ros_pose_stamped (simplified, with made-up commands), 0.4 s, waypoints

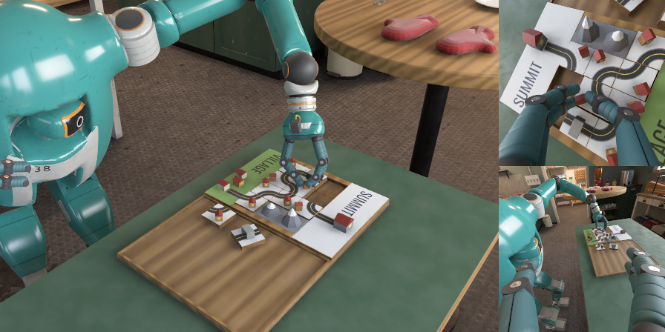R 384 -158 275, -10 94 -34, 99 9 -5, 126, tips 0 -75 146, 12 74 147, -12 74 147. L 497 390 43, 40 -26 -88, -81 -55 -21, 7, tips 0 12 145, 12 -11 145, -12 -14 147. Base. Camera 1112 -282 679, -64 53 -55, 64 77 1
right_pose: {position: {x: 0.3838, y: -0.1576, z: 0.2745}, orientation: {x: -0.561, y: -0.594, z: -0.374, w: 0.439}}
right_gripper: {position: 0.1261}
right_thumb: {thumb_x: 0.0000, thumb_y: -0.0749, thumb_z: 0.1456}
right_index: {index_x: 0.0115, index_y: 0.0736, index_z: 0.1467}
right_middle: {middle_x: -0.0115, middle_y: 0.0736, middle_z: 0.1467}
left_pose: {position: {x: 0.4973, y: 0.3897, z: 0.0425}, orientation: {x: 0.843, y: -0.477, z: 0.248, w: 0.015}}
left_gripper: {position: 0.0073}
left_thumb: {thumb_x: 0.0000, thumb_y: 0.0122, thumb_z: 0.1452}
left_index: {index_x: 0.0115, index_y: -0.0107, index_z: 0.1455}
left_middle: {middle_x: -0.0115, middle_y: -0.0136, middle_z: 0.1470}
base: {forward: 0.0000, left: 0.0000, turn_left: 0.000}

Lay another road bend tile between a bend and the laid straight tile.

right_pose: {position: {x: 0.3836, y: -0.1576, z: 0.2746}, orientation: {x: -0.561, y: -0.594, z: -0.374, w: 0.439}}
left_pose: {position: {x: 0.4969, y: 0.3899, z: 0.0423}, orientation: {x: 0.844, y: -0.476, z: 0.248, w: 0.015}}
left_gripper: {position: 0.0129}
left_thumb: {thumb_x: 0.0000, thumb_y: 0.0155, thumb_z: 0.1455}
left_index: {index_x: 0.0115, index_y: -0.0137, index_z: 0.1455}
left_middle: {middle_x: -0.0115, middle_y: -0.0172, middle_z: 0.1475}
base: {forward: -0.0001, left: 0.0001, turn_left: 0.000}
